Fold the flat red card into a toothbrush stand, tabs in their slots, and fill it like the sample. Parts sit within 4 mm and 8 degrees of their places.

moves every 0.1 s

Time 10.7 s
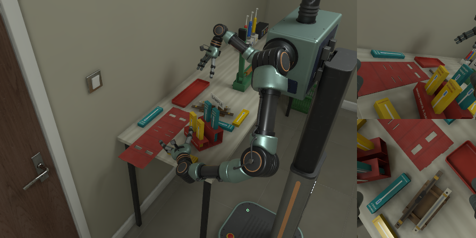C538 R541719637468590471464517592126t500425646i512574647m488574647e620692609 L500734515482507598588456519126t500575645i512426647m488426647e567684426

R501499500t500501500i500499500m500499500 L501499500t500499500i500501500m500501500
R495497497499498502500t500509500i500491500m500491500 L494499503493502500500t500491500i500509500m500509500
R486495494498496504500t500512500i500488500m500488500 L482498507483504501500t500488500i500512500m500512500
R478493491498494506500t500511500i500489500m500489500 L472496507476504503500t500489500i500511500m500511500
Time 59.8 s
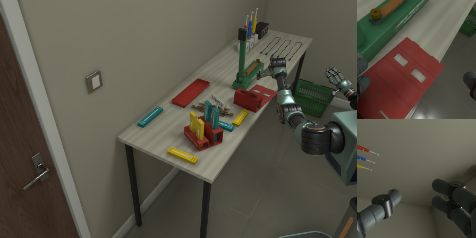C538 R719726646446461575480420444036t500473646i512527647m488526647e764773527 L640742664509571570600491496115t500567646i512434647m488435647e636727548

hold
hold
hold
B500502504
B499510517
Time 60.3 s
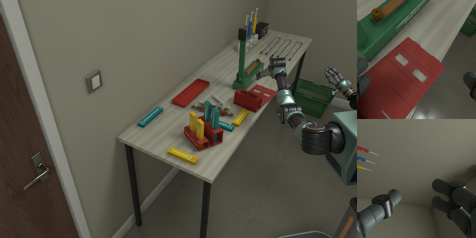C538 R718726646445461574481420444036t500473646i512527647m488526647e763773527 L639742664508571570600492497115t500567646i512434647m488435647e636727547

B497520535
B495530551
B494534559
B494533556
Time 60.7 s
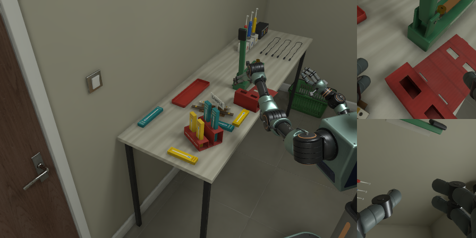C538 R677725643435461565489420441036t500473646i512527647m488526647e744773532 L596743648498571571599491512115t500567646i512434647m488435647e615727535

B495527547
B497516529
hold
hold
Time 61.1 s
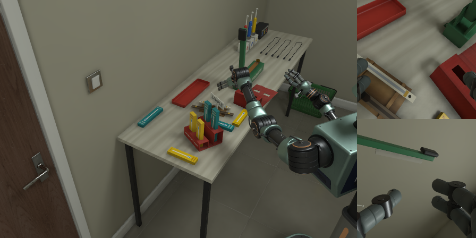C538 R659725638430461560493420441036t500473646i512527647m488526647e730773534 L578742638493571570598491519115t500566646i512434647m488435647e601727524

hold
hold
hold
hold
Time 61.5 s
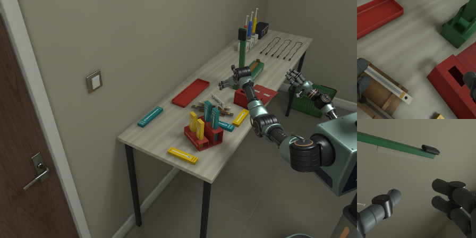C538 R660725639430461560493420441036t500473646i512527647m488526647e731773534 L579742639493571570598491519115t500566646i512434647m488435647e602727525

hold
hold
R503512511497501499500 L512498503502508500500
R505524523493502498500 L523497507504517501500
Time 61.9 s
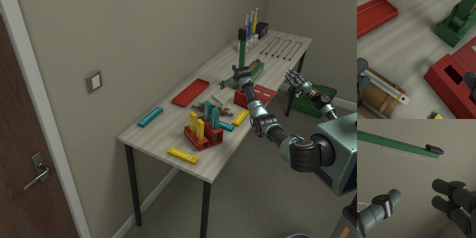C538 R661729642431464562492418443036t500473646i512527647m488526647e730772534 L583742640498569572599491511115t500566646i512434647m488435647e602727525

R506531530491503498500 L530497509506521501500
R507536533490504497500 L533498510508523501500
R509537534489504497500 L535500509509523502500
R509536532489504498500 L534504507509522502500
